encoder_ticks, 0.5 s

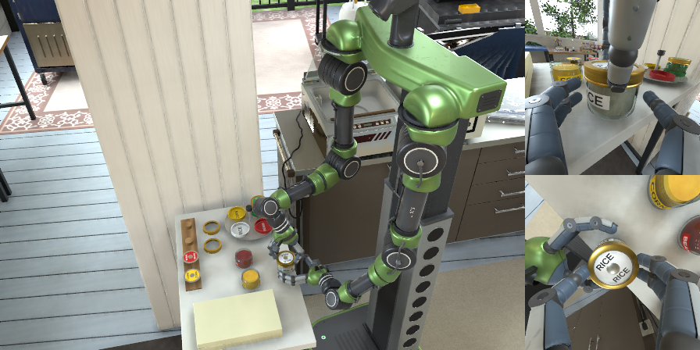R joints -14 -10 100 35 -111 64, 338 -96 943, 0 0 -100, 73 -69 0, 63, tips 0 -40 145, 12 41 146, -12 40 147. L joints -36 -4 40 125 -67 -61, 334 -92 899, 71 -71 -1, -71 -71 0, 87, tips 0 53 146, 12 -51 147, -12 -51 147. Torso joints 831. Base. Camera 764 1060 2336, -23 -74 -63, -94 33 -5
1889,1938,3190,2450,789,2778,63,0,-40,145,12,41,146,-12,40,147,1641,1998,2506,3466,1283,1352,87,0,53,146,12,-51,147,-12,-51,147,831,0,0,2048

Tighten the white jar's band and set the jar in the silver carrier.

1887,1938,3188,2448,790,2775,48,0,-9,137,12,14,141,-12,13,141,1641,1999,2505,3466,1283,1351,76,0,46,146,12,-44,147,-12,-46,147,831,0,0,2048
